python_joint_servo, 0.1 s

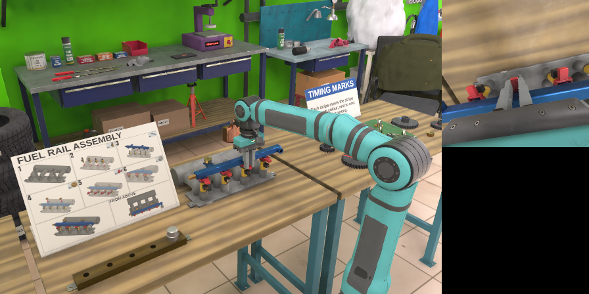R joints -1 -10 106 0 85 6, 553 9 108, -1 0 -100, 8 100 0, 13. Base. Camera -400 882 816, 71 -55 -44, -62 -78 -2
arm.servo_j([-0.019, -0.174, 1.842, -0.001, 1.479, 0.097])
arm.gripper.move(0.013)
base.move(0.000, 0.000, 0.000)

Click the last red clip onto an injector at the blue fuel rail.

arm.servo_j([-0.017, -0.179, 1.845, 0.001, 1.470, 0.096])
arm.gripper.move(0.033)
